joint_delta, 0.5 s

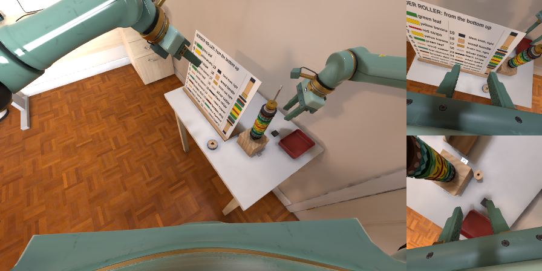R joints 101 60 -114 90 -94 69 -71, 513 -339 883, 6 26 -96, 97 -25 0, 42. L joints 91 28 -73 94 101 -75 -152, 580 12 1069, 35 -55 -76, -84 -54 0, 48. Torso joints 309. Base. Camera 146 -3 1330, 53 -2 -85, -5 -100 0

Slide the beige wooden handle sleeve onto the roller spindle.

R408355517302590555064500 L500500500500500500499500 B500500500
